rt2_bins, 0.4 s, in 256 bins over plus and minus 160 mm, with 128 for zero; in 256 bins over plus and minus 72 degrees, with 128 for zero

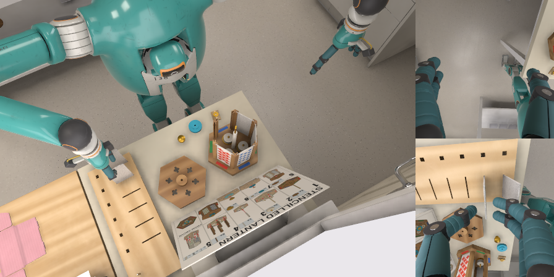R 360 -310 1018, 4 0 -100, -100 1 -4, 24, tips 0 -21 145, 12 20 147, -12 20 146. L 416 433 1107, 0 0 -100, 0 -100 0, 126, tips 0 75 145, 12 -74 147, -12 -74 147. Base. Camera 733 -149 1885, -33 15 -93, 47 88 -3

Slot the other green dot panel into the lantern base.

0 128 128 108 127 127 128 220 128 131 127 128 124 127 128 126 127 128 128 128 128 128 128 0 128 128 128 128 128 128 128 128 128 128 128 128
